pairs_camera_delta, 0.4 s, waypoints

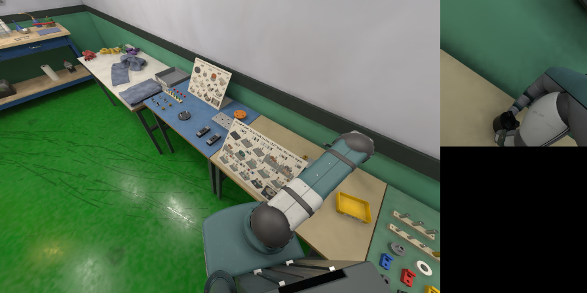R 718 68 947, 0 60 80, 81 -47 36, 12, tips 15 27 124, 15 65 125, 7 44 67. Base. Camera 818, 0 -60 -80

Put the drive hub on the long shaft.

position x=-30 y=-15 z=-49 rotation rx=+0.1 ry=-0.1 rz=+0.0 grip=-12 thumb thumb_x=+0 thumb_y=+10 thumb_z=-3 index index_x=+1 index_y=-10 index_z=-3 middle middle_x=+0 middle_y=+1 middle_z=-3 | base forward=+0 left=+0 turn_left=+0.0
